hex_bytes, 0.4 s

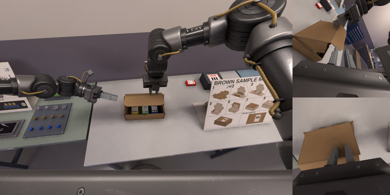R 40 510 401, -1 100 9, 100 0 7, 22. L -149 471 335, 95 32 -7, 16 -64 -75, 20. Base. Head 0 54. Camera 688, 0 81 58, 100 0 0

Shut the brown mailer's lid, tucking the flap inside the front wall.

800800800800800800CCD99A7C7ADA9C455ACE1D18800800800800800
